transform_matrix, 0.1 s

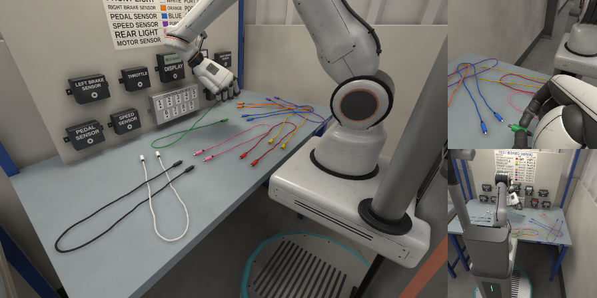R 566 -105 132, 20 -49 -85, -98 -13 -15, 0, tips 26 51 154, 26 78 156, 9 64 89, -14 61 80, -31 59 72. Base. Camera -22 587 422, 57 -64 -52, -76 -65 -2
matrix: 0.031 -0.980 0.197 0.566 -0.861 -0.127 -0.493 -0.105 0.508 -0.154 -0.847 0.132; gripper: 0.000; thumb: 0.026 0.051 0.154; index: 0.026 0.078 0.156; middle: 0.009 0.064 0.089; ring: -0.014 0.061 0.080; little: -0.031 0.059 0.072
base: 0.000 0.000 0.000

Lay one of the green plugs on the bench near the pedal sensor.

matrix: 0.144 -0.930 0.339 0.579 -0.846 -0.294 -0.446 -0.073 0.514 -0.222 -0.829 0.177; thumb: 0.028 0.061 0.150; index: 0.028 0.068 0.151; ring: -0.014 0.061 0.079; little: -0.031 0.059 0.073
